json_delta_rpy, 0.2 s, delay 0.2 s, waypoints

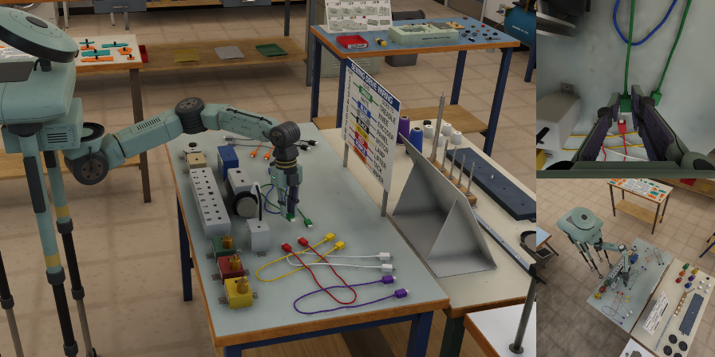R 820 -190 58, 4 -10 -99, 95 31 1, 18. Base. Camera 448 -1752 1060, 17 86 -49, 98 -19 1

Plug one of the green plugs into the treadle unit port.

{"arm": {"position": {"x": -0.5, "y": -0.1, "z": 35.6}, "rotation": {"roll": -0.6, "pitch": 0.3, "yaw": 0.0}, "grip": 0.07}}
